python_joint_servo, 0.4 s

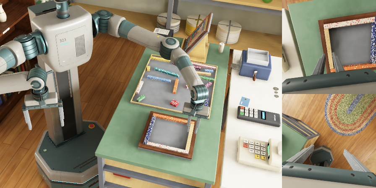R joints 102 65 -86 120 -78 100 -97, 491 -362 270, -1 0 -100, -47 -88 0, 128. L joints 85 26 -95 49 -89 81 -32, 792 304 66, 0 0 -100, -81 -59 0, 29. Torso joints 722. Base. Camera 1532 -737 1341, -57 51 -64, 64 77 4
right.servo_j([1.786, 1.138, -1.506, 2.086, -1.360, 1.754, -1.686])
right.gripper.move(0.128)
left.servo_j([1.478, 0.462, -1.659, 0.849, -1.549, 1.413, -0.550])
left.gripper.move(0.029)
torso.move(0.722)
base.move(0.000, 0.000, 0.000)

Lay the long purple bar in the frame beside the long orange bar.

right.servo_j([1.786, 1.137, -1.506, 2.085, -1.360, 1.754, -1.687])
left.servo_j([1.524, 0.717, -1.654, 1.105, -1.549, 1.447, -0.339])
